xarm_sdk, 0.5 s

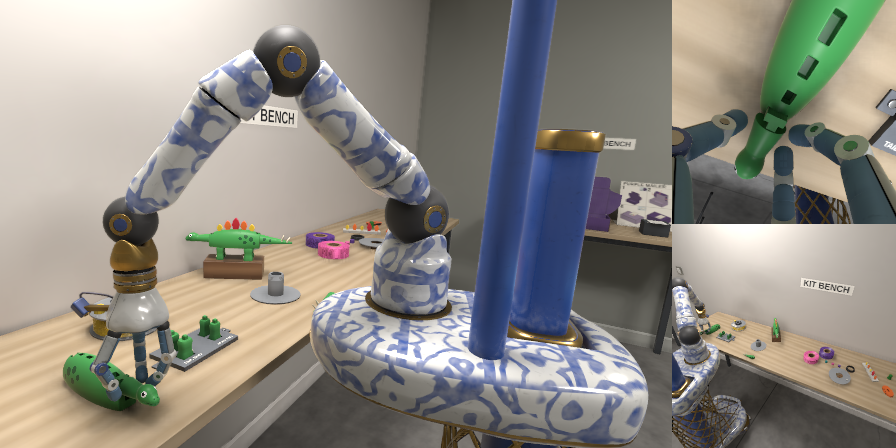R 456 228 46, -5 3 -100, -36 -93 -1, 31, tips 0 -44 146, 12 7 146, -11 6 147. Base. Camera 56 758 434, 19 -96 -20, -98 -21 6
arm.set_servo_cartesian([456.5, 228.0, 45.9, -179.6, 3.4, -20.9])
arm.set_gripper_position(185)
arm.move_thumb(0.0, -43.6, 146.4)
arm.move_index(12.1, 6.6, 146.4)
arm.move_middle(-11.5, 6.1, 146.6)
base.move(0.0, 0.0, 0.0)

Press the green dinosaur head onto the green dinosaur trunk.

arm.set_servo_cartesian([456.6, 228.3, 60.0, -179.6, 3.4, -20.6])
arm.set_gripper_position(263)
arm.move_thumb(0.0, -30.4, 146.4)
arm.move_index(26.1, 14.6, 146.4)
arm.move_middle(-25.5, 15.2, 146.6)
